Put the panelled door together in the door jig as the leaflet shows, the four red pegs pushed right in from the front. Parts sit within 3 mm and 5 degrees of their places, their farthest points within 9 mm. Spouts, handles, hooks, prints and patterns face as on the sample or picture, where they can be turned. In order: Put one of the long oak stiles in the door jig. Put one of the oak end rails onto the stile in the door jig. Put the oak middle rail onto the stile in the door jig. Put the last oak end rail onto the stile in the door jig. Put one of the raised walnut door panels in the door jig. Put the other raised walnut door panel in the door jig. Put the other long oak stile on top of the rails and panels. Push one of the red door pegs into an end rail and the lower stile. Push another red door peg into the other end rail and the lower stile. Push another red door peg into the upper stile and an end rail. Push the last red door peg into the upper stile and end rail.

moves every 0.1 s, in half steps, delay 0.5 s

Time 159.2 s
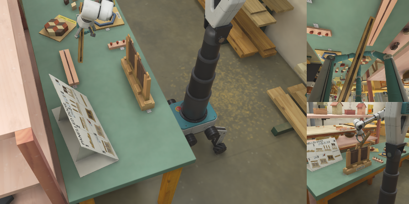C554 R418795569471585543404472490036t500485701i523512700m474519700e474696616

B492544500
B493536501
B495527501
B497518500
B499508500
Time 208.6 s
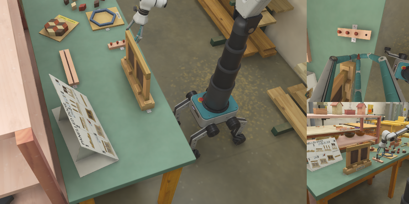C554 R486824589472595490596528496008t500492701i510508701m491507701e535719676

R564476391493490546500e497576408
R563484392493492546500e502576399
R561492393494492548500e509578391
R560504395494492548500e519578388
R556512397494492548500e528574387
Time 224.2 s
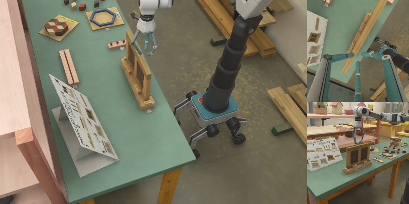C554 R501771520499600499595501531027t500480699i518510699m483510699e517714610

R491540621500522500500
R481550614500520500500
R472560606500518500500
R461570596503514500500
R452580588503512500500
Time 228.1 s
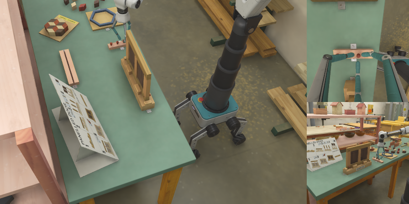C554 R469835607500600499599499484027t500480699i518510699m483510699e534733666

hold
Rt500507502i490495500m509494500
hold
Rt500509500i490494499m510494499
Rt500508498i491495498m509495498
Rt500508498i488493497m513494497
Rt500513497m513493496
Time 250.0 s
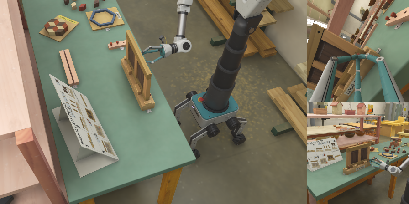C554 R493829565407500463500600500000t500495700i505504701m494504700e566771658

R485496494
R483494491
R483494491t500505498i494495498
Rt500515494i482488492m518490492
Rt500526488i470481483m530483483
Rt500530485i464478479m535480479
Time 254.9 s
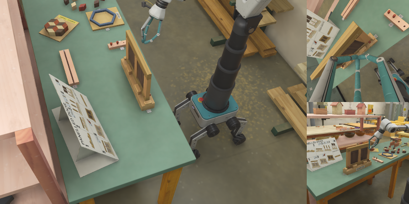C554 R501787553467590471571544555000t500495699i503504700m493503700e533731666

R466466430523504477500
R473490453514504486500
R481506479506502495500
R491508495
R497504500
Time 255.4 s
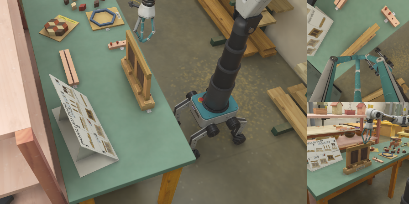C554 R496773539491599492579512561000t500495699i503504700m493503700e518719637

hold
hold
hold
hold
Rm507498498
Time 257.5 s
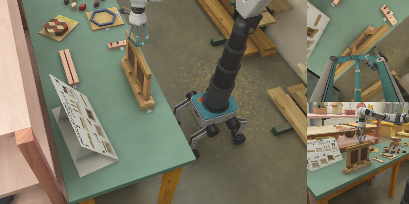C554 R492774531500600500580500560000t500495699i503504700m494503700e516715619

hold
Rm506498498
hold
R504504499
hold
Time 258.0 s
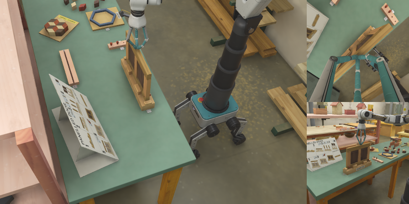C554 R491778532500600500581500559000t500495699i503504700m494503700e517717619

R504506499i495497498
R504508499
R504512499
R504520499
R504526502
R504530502
R504534502t500514495i483489493m518491493
R504536502t500524489i471482484m530484485
R504536502t500529486i466479479m535481480
Rt500525489i470481483m531483484
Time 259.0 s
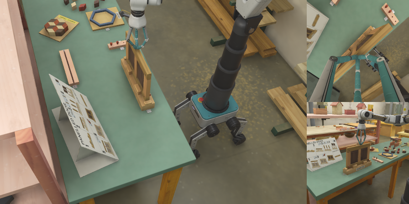C554 R491778531499600500581501559000t500495699i504504699m494503699e517717619

Rt500522491i473482486m528485487
Rt500496502i504499502m499502502
Rt500499502i501497502m502500502
Rt500500502
R504532502t500492502i507501502m496504502
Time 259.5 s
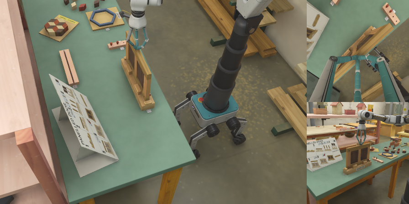C554 R491779531499600499581502559000t500497698i502504697m495502698e517718619

R504526502t500485501i512504501m490508501
R503516500t500478501i515505501m485511501
R503494500t500477502i517507503m483513503
R498474501t500478503i517508504m483512504
R489462511500506500500t500498501i515506504m487508504
R473458524500512500500t500506500i504502501m498501501
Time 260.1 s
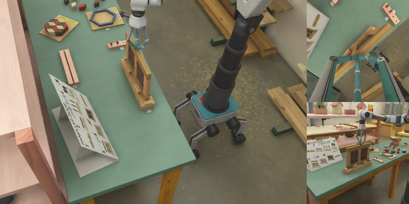C554 R491779532499600499581502559000t500495698i503505698m493502698e517718619

R452472545500520500500t500509500i497498500m506496500e495478529
R429490561500526500500i494497499m507495499
R414506575500532500500m506496499
R412516582500536500500
R420528586500536500500
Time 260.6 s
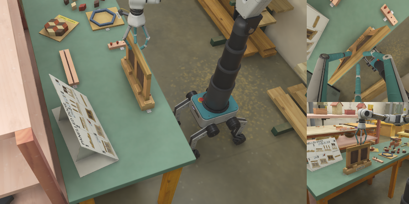C554 R489776533500600500582500557043t500472700i523513701m474516701e516717619

R431538587501536502500
R444552590501538502500
R455562594501538502500
R467572594500536500500
R474578597501534502500
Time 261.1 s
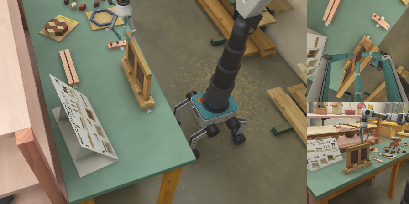C554 R473775547501600500592500539028t500479700i518510700m482511700e516714627

R483582595501530502500
R490584594500526503500e525528564
R499584595498522501500e526524566
R504584596500520500500
R509584595500518500500
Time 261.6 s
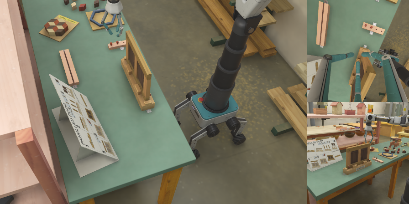C554 R461788567501600500599499512028t500479700i518510700m482511700e518719638

R509586592500518500500
R509582579501514502500
R508576562501512502500
R506564536
R504550518
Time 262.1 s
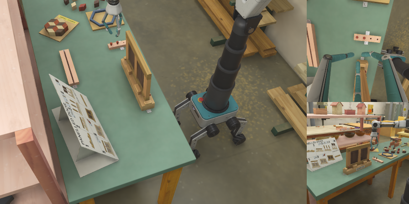C554 R460807588500600500600500494028t500479700i518510700m482511700e524725652

R504530505
hold
hold
hold
hold
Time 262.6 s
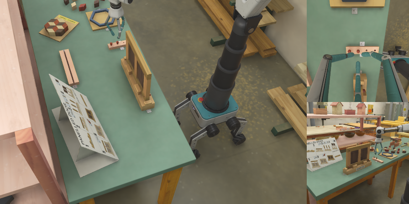C554 R461824603500600500599500485028t500479700i518510700m482511700e530730660

R502508499
R502518499
R502530499
R502536499500502500500
R503536498
R502530499
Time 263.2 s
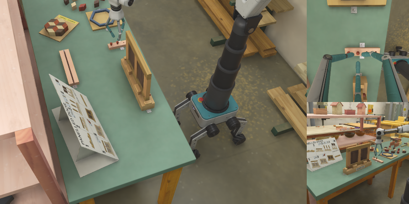C554 R461827603500600500599500484028t500479700i518510700m482511700e530732660

R504522499500500500500
R503514500
R503506498
hold
hold
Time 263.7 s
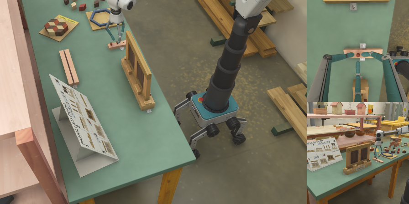C554 R460833603500600500599500484028t500479700i518510700m482511700e531734657

hold
hold
hold
R503496500
hold
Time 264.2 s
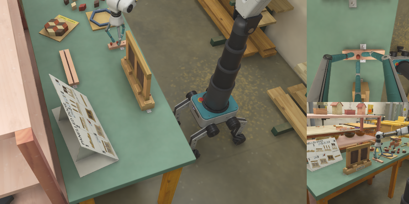C554 R461837603500600500599500484028t500479700i518510700m482511700e531736656

hold
R502496499
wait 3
Rt500509500i491495500m509494500
Ri489494499m510494499
Rt500510500i489494499m511494499
Ri492496498m508495498
Rt500508499i487493496m512493497
Rt500511498i486493495m513492495
Rt500514497i485492494m515491494
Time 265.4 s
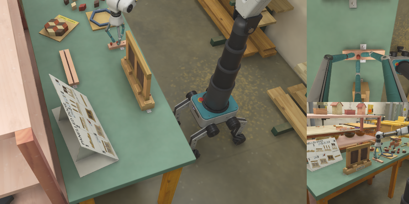C554 R460837603500600500599500484018t500484700i514508700m487508700e531736656

Rt500516494i484492493
Rm515490493
hold
hold
R504490499
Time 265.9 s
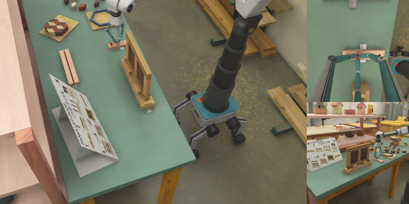C554 R460837603500600500599500484009t500489701i509505700m491505700e531736656

R503480500
R502466499
R502456499
R504460499
R503468500
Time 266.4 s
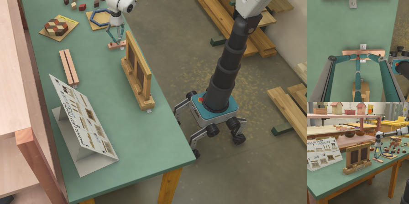C554 R460837603500600500599500484008t500490700i508507700m491506700e531736656

hold
hold
hold
R503496498
hold
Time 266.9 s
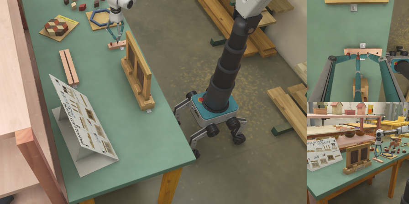C554 R460830603500600500599500484008t500490700i508507700m490506700e530734658

hold
R509492495497502505500
R515486490494504512500
R529474485490508523500
R538466478486512531500
R547460473483514536500e546488581
R549460469481514538500
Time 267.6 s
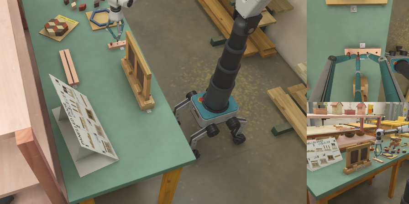C554 R460829603500600500599500484008t500490700i508507700m490506700e530733659

R551460468481514538500
R551460465480514539500
R551458465480514539500
R550458466477512539500
R550460466477512539500
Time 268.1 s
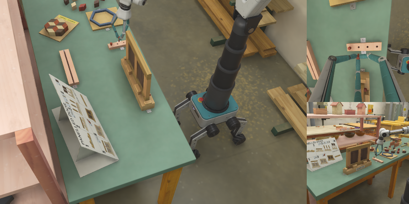C554 R465823599480598492595518476008t500490700i508507700m490506700e537732671

R547462466477512539500
R547462466475512540500
R547462466475510540500
R547462466474510538500
R547462466474510538500
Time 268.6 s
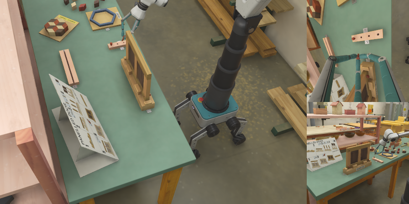C554 R474814591452586482584539462008t500490700i508507700m490506700e547733683

R545462467474510538500
R544464465472508539500
R544464465472506539500
R544464465471506538500
R544464465471506538500e532542485
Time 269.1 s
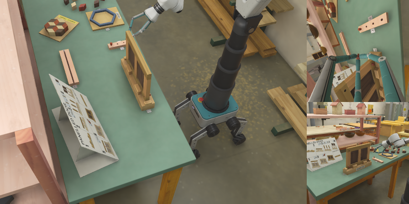C554 R482805584428565474567552447008t500490700i508507700m490506700e557739687

R544464465471504538500
R543464464471504538500
R541466465473504537500
R531472465476502534500
R520480467479502529500
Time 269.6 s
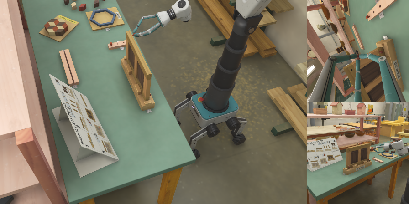C554 R490796576412537468548556432008t500490700i508507700m490506700e566750685

R499494473485500520500
R486504478
R483504488
R492502493
hold
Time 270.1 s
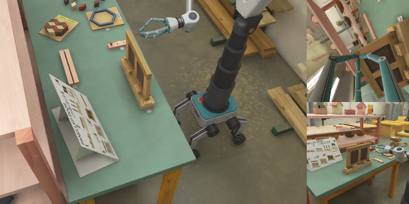C554 R497787569406506467531552420008t500490700i508507700m490506700e571761679

hold
hold
hold
R498498497501502502500
R493498495
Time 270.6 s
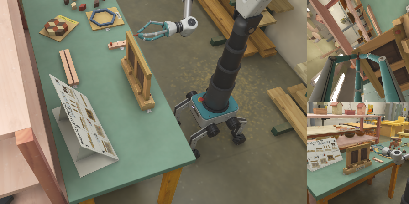C554 R495787565406498467528550418008t500490700i508507700m490506700e571764674

R488498491
R484498490
R485498491
R487498493
R489498493
R489498493
hold
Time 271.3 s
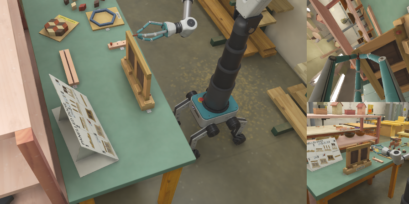C554 R493788565406498467527550418008t500490700i508507700m490506700e571765673

R496498495
hold
hold
hold
R502498499
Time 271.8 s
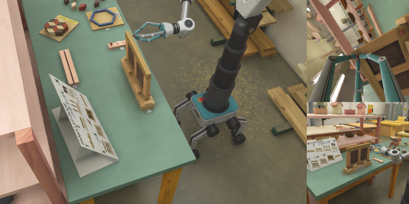C554 R490788564406498467527550418008t500490700i508507700m490506700e570765672

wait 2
R500498497502500499500
R498496497
R493494495503500495500
R493494495502500493500
R492494493504500492500
R493494495
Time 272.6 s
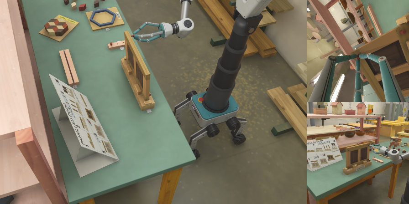C554 R489788563406498467527550418008t500490700i508507700m490506700e569765671

R493494495502500496500
R493496495
R495496497
hold
hold
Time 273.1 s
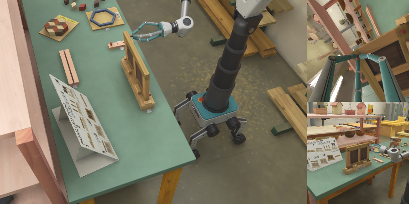C554 R488787563406503467529551419008t500490700i508507700m490506700e569765671

R495496497502500499500
hold
R491496495500498497500
R488498494500496497500
R486496496502496496500
R488496497502496496500
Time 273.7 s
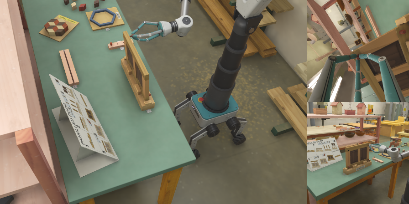C554 R487787562406504467530551419008t500490700i508507700m490506700e568765671

hold
R495498497
hold
hold
R502500499500500503500
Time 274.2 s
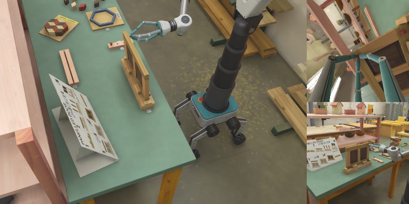C554 R486787562406506466533550420008t500490700i508507700m490506700e568764672

R506500501498500504500
R514502504496500508500
R521504507496500511500
R522504506496500511500
R518502504
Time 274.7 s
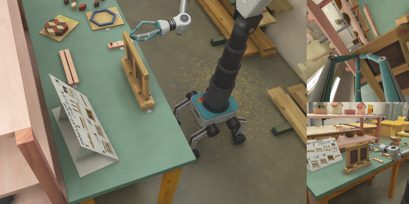C554 R485787562407508465534550421008t500490700i508507700m490506700e567763673

R513500500498500504500
R507498499
hold
hold
Rt500501499i496496498m506496498
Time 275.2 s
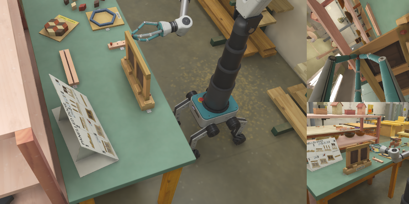C554 R488788563407501465531550419008t500490700i508507700m490506700e569764673

Rt500501500i499498500m502499500
Rt500500499i500501500m499500500
Rt500500499i500501500m499501500
R503498500t500499500i501501500m499501500
Rt500498500i502501499m498501499e492492506
Rt500494500i505502499m496502499
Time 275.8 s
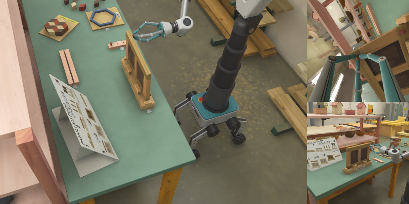C554 R489788563407500465531550419009t500489700i509507700m490506700e569764673

Rt500496499i504501499
Ri503500500m499501500
Ri501499500
Rm501499500
hold
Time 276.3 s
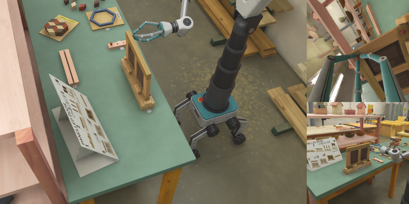C554 R489788563407500465531550419015t500487700i510509700m487507700e569764673

R507498499
R515496503
R523496507
R523496507
R521498504
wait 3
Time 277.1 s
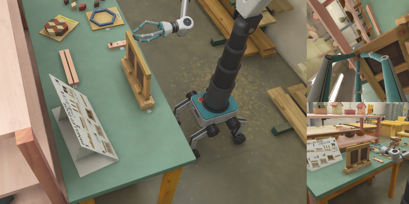C554 R490788563406500465531550419020t500483699i514509699m486508700e569763674

Rt500502500i498499500m503498500
Rt500504500i496497500m505497500
hold
Rt500504500i496497500m505497499
Rt500504500i496498500m505497499
Rt500504500i496498500m505498500
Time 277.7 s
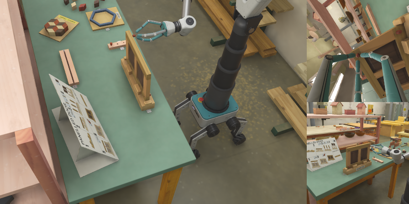C554 R493788565407500464531550419020t500483699i514509699m486508700e570763675

Rt500504500i496498500m504498500
Rt500504500i496498500m503498500
Rt500504500i496498500m503498500
Rt500504500i496498500
Rt500503499i495497498m505497498
